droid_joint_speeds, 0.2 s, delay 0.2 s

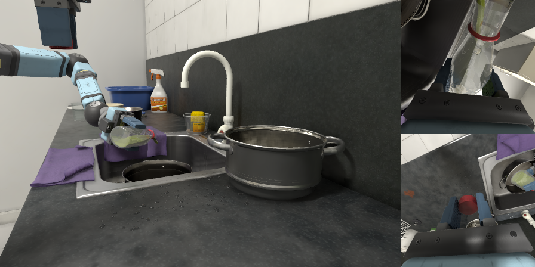R joints 107 -12 -89 55 -74 97 -148, 603 183 448, 0 0 -100, -59 81 0, 32. L joints 72 87 -99 123 -28 -23 32, 549 433 235, 93 -27 -25, 30 13 94, 52. Torso joints 269. Camera 953 -129 395, -35 91 -22, 93 36 0

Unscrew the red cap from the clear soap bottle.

[0.00, 0.00, 0.00, 0.00, 0.00, 0.00, 0.00, 0.75, -0.01, 0.00, 0.00, 0.00, -0.06, 0.00, 0.06, 0.49, 0.000]
